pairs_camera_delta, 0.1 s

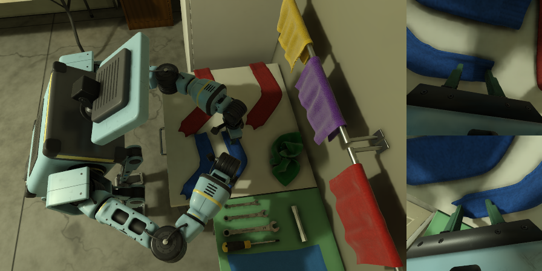R 86 193 1107, 2 45 89, 56 -74 36, 50. L 119 4 1200, 1 44 90, -28 -86 43, 50. Base. Camera 1212, -1 -45 -90

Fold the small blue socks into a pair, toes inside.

R: position x=+0 y=+2 z=+3 rotation rx=-0.1 ry=-0.3 rz=+0.2 grip=+1 | L: position x=+0 y=+1 z=+3 rotation rx=+0.0 ry=+0.0 rz=+0.1 | base forward=+0 left=+0 turn_left=+0.0
